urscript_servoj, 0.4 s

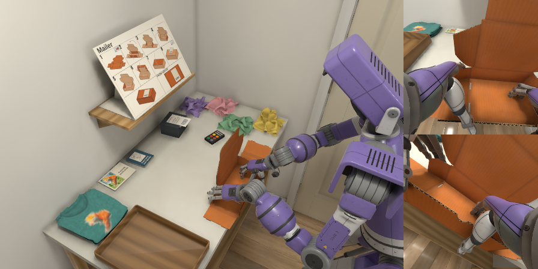R joints 56 26 -67 108 5 -80 66, 458 -20 794, 3 1 -100, 100 7 3, 88, tips 15 -4 125, 20 96 125, 4 102 124, -13 92 121. L joints 26 14 -7 114 22 -74 48, 483 122 838, 6 -58 -81, -92 -35 18, 96, tips -4 24 115, 22 -136 105, 4 -153 102, -18 -146 97. Torso joints 450. Base. Camera 143 932 1875, 41 -65 -64, -85 -53 1
servoj([0.9768, 0.4487, -1.1654, 1.8864, 0.0815, -1.3881, 1.1454]) # right
rq_move(20) # right
set_thumb([0.015, -0.004, 0.125]) # right
set_index([0.020, 0.096, 0.125]) # right
set_middle([0.004, 0.102, 0.124]) # right
set_ring([-0.013, 0.092, 0.121]) # right
servoj([0.4534, 0.2374, -0.1146, 1.9930, 0.3911, -1.2835, 0.8423]) # left
rq_move(0) # left
set_thumb([-0.004, 0.024, 0.115]) # left
set_index([0.022, -0.136, 0.105]) # left
set_middle([0.004, -0.153, 0.102]) # left
set_ring([-0.018, -0.146, 0.097]) # left
set_torso([0.450])
set_base([0.000, 0.000, 0.0000])

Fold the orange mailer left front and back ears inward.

servoj([0.9788, 0.4453, -1.1635, 1.8690, 0.1094, -1.3876, 1.1361]) # right
set_thumb([0.015, -0.005, 0.124]) # right
set_index([0.021, 0.098, 0.125]) # right
set_middle([0.004, 0.099, 0.125]) # right
set_ring([-0.013, 0.098, 0.121]) # right
servoj([0.4234, 0.2360, -0.1249, 1.9886, 0.3660, -1.2095, 0.8188]) # left
set_thumb([-0.012, 0.022, 0.112]) # left
set_index([0.021, -0.132, 0.108]) # left
set_middle([0.004, -0.152, 0.102]) # left
set_ring([-0.016, -0.146, 0.096]) # left
set_base([0.000, 0.000, -0.0002])
